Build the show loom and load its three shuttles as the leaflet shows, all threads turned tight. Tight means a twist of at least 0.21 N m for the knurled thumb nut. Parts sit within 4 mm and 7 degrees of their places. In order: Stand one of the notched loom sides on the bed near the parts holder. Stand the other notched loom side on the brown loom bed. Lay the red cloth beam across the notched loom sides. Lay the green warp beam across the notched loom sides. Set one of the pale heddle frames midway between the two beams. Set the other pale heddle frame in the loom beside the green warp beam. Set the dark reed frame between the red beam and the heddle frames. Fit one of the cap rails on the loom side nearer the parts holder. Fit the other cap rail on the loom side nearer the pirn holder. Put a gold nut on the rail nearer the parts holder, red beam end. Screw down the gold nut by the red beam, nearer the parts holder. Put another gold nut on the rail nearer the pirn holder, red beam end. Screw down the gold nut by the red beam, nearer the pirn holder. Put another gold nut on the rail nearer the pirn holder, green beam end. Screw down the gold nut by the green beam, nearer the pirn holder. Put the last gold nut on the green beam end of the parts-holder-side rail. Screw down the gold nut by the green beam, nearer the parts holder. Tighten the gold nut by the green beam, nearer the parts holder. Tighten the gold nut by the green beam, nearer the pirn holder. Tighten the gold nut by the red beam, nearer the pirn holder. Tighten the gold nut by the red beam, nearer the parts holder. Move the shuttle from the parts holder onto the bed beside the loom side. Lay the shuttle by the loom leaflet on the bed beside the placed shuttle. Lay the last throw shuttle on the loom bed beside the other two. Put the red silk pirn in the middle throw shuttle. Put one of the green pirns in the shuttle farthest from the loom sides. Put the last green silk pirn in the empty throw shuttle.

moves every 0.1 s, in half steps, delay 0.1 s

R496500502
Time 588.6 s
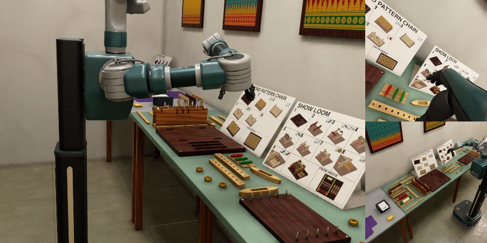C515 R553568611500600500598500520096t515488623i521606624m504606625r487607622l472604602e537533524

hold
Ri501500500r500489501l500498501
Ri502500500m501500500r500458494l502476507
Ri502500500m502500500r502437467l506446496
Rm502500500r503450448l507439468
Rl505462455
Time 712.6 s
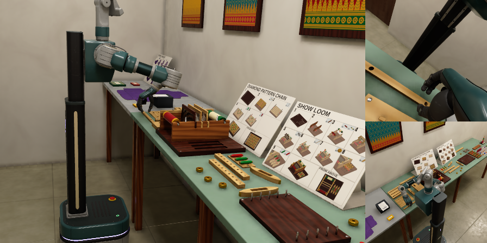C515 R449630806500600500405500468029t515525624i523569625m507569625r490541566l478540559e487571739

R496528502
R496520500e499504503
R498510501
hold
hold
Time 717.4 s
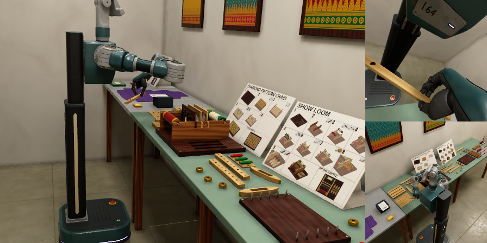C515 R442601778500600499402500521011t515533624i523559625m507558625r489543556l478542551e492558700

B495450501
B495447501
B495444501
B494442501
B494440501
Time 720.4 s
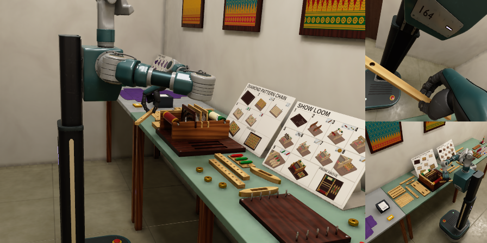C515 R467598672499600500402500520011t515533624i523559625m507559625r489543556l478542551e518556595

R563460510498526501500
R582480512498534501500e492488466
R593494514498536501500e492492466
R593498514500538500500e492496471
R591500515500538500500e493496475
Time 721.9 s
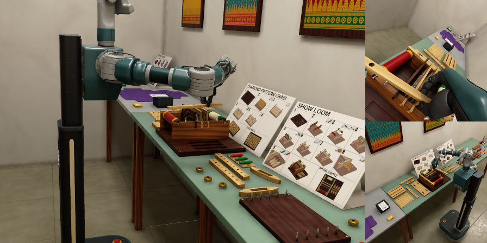C515 R533590681496600500455498589011t514533624i523559625m507559625r489543556l478542551e517550587

R527514506499512498500
R506514504
hold
hold
Rt502515495m499491496
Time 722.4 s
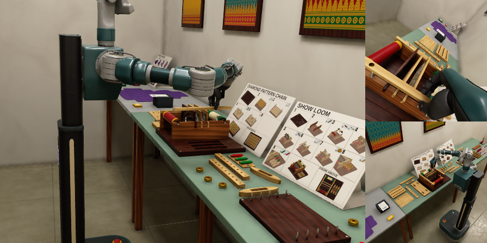C515 R540593683496600500464499593011t514533624i523559625m507559625r489543556l478542551e517551589

hold
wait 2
R496498502
hold
hold
R497506503
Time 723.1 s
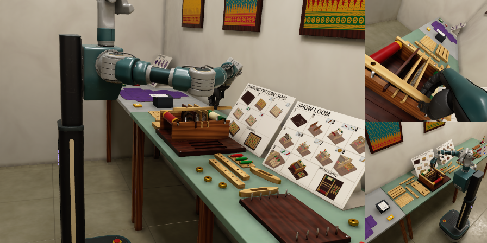C515 R540593683497600500464499593011t515532624i523559625m506558625r489543556l478542551e517551589

R497512503498498501500
R497520503
R497522503
R497526503
R496522506
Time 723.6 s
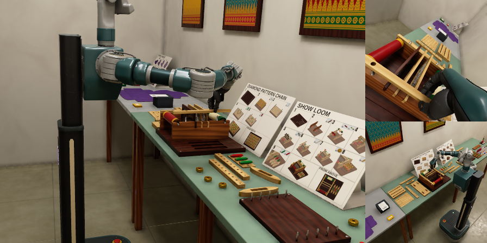C515 R540598683496600499463499593011t515532624i523559625m506558625r489543556l478542551e517553590

R495514504
hold
hold
hold
R498502501
R498506501
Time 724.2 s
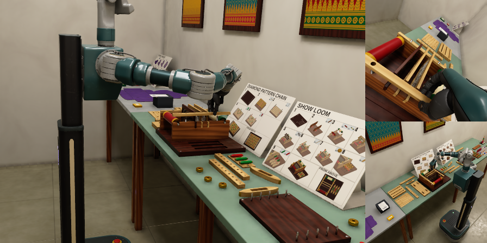C515 R540600684496600499463499593011t515532624i523559625m506558625r489543556l478542551e517554590

R498508501
R496508502
R496510502
R496510502
R498510501t500515495
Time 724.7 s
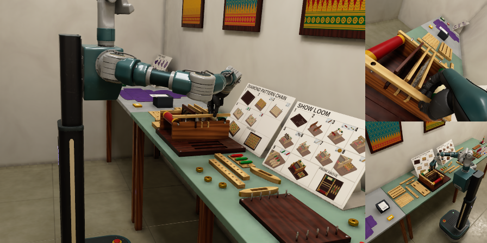C515 R540603684496600499463499593011t515532624i523559625m506558625r489543556l478542551e517555590

R498510501
R496510502
R496510502
R498510501
R498510501
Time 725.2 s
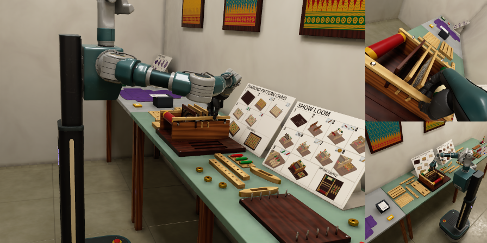C515 R540606684496600499463499593011t515532624i523559625m506558625r489543556l478542551e517557590

R498508501
R496508500
R497506499
hold
R498500501
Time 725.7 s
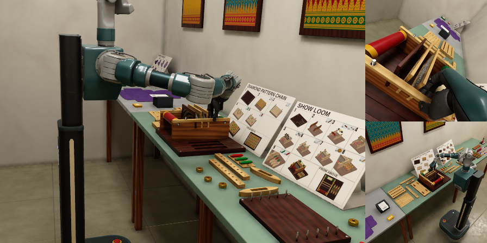C515 R540608684496600499463499593011t515532624i523559625m506558625r489543556l478542551e517558590

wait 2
Rt500508498i500496499m500496499
Rt500501500i500500501m500499500
Rt500499500i500501500m500501500
Rt500499500i500502500m500502500
Rt500498499i500502499m500502499
Rt500497500i500503500m500503500
Rt500495500i500505500m500506500r500500503l501498502
Rt500498500i500505500m500506500r500499504l500499502
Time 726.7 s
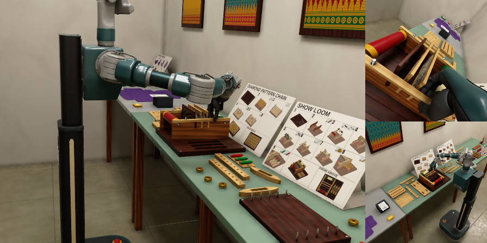C515 R540608684496600499463499593017t515529624i523562625m506561625r489543556l478542551e517558590

Rr500498507l500499504
Rl500499503
Rr500501503l501498505
Rr500500502
R496492502r500500502l501499503
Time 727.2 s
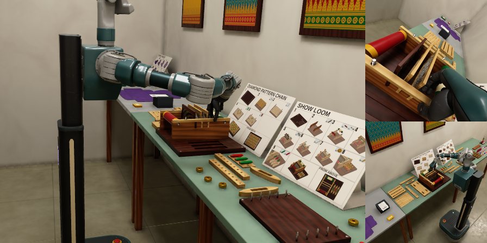C515 R540608684496600499463499593025t515527624i523567625m506567625r490541563l478540556e517558590

R496482502r500499502
R498474501l500500501e502484499
R498474501l500500501
R498478501
hold
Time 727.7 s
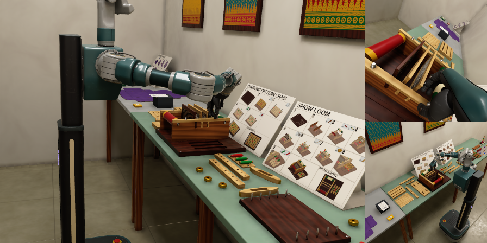C515 R540603684496600499463499593025t515527624i523567625m506567625r490540566l478539559e517556590

hold
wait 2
Rt500496501i500506501m500496498
Rt500484503i498519503m499484486
Rt500471501i495530501m499479470
Rt500468498i495529498m500483459
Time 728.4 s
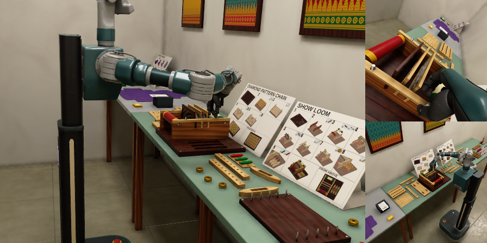C515 R540602684496600499463499593031t515521626i523575627m506560621r490540566l478539560e517555590

Rt501476496i494520495m501493466
Ri496509497m501498484
Rm500499494
Rm500500497
hold
